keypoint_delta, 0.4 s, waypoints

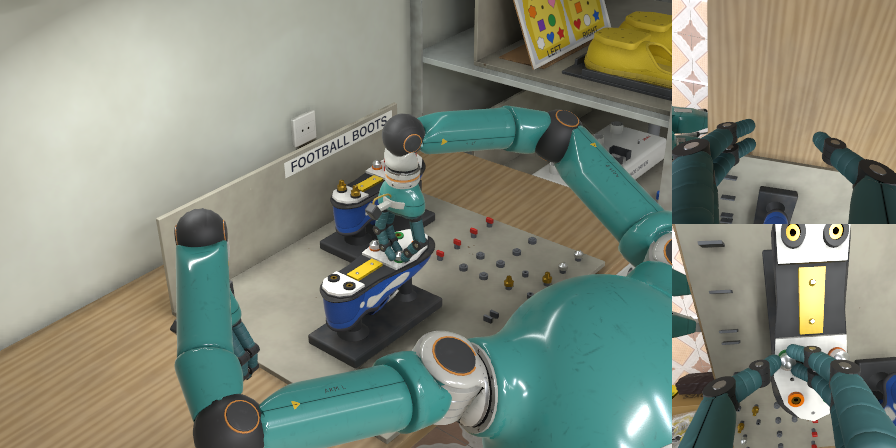R 69 906 1446, -4 100 3, -72 -5 69, 7, tips 0 -11 145, 12 11 147, -12 15 147. L -221 900 1136, 1 100 1, -82 0 58, 62, tips 0 40 145, 12 -39 146, -12 -39 147. Base. Camera 1076, -3 50 86, 100 5 0

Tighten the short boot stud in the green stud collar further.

R502499503497500505509500498t500519490i500486493m500478491 L501499501497501502504501497t500500500i500500500m500500500 B500500500
